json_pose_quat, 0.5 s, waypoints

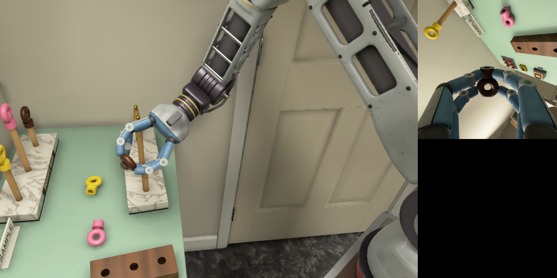R 747 209 218, -2 93 -38, -79 -25 -56, 13, tips 18 -14 143, 18 15 144, -18 25 146, -18 -25 146. Base. Camera 261 481 758, 52 -54 -66, -68 -73 6
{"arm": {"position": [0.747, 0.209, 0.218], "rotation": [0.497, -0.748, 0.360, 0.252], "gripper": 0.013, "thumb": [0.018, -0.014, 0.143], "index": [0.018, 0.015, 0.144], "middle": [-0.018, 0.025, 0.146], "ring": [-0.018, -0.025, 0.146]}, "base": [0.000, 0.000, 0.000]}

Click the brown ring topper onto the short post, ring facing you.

{"arm": {"position": [0.750, 0.158, 0.210], "rotation": [0.548, -0.537, 0.549, 0.332], "gripper": 0.000, "thumb": [0.018, 0.019, 0.122], "index": [0.018, -0.034, 0.102], "middle": [-0.018, -0.034, 0.099], "ring": [-0.018, 0.034, 0.098]}}
